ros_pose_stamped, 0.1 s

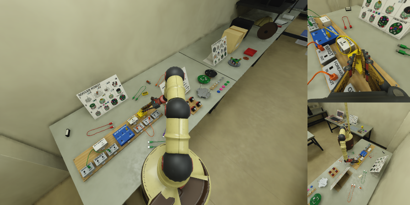R 574 -250 96, 47 66 -59, 81 -59 -1, 15. Base. Camera 31 133 1084, 44 -42 -80, -69 -72 0
pose: {position: {x: 0.5744, y: -0.2496, z: 0.0959}, orientation: {x: -0.795, y: -0.402, z: -0.403, w: 0.209}}
gripper: {position: 0.0145}
base: {forward: 0.0000, left: 0.0000, turn_left: 0.000}

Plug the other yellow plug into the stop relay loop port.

pose: {position: {x: 0.5745, y: -0.2485, z: 0.0900}, orientation: {x: -0.796, y: -0.402, z: -0.401, w: 0.209}}
gripper: {position: 0.0000}
base: {forward: 0.0001, left: -0.0001, turn_left: 0.000}
